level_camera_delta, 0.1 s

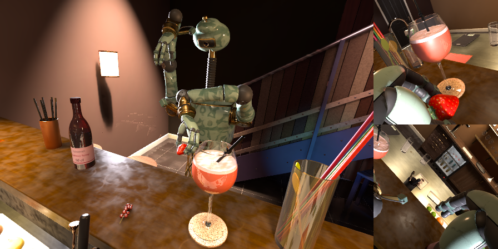R -79 -9 712, 0 100 0, -39 0 -92, 81, tips 13 -10 103, 18 89 104, 3 90 105. L 0 248 505, -27 89 -37, -65 11 75, 27, tips 13 -18 104, 18 -58 105, 4 -58 105. Camera 388, 1 31 95, 100 -5 0

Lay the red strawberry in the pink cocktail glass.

R500500500500500500500 L516460469491494499497t500498500i500502500m500500500
